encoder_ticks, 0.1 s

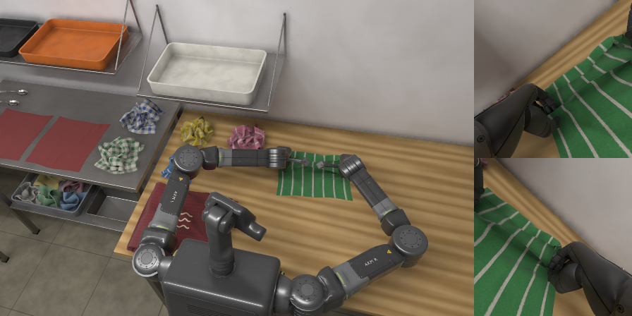R joints 101 52 -87 91 63 -60 41, 655 -274 13, 3 0 -100, 100 7 3, 0, tips 17 45 119, 21 60 123, 4 62 123, -12 62 122, -27 64 109. L joints 117 3 -111 75 68 -65 84, 647 -54 14, 3 0 -100, -100 -4 -3, 13, tips 15 -35 123, 20 -61 125, 4 -65 125, -12 -59 122, -27 -61 110. Torso joints 133. Base. Camera -302 -254 1293, 58 24 -78, 27 -96 -10
3193,2643,1062,3086,2769,1371,2518,0,17,45,119,21,60,123,4,62,123,-12,62,122,-27,64,109,3381,2079,782,2897,2825,1313,3003,13,15,-35,123,20,-61,125,4,-65,125,-12,-59,122,-27,-61,110,133,0,0,2048

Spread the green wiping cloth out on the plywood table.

3193,2644,1062,3086,2769,1371,2518,0,17,50,118,21,55,122,4,59,123,-12,60,122,-27,62,109,3380,2078,781,2896,2825,1314,3003,7,16,-41,121,20,-57,124,4,-62,124,-12,-58,122,-27,-62,110,133,0,0,2048
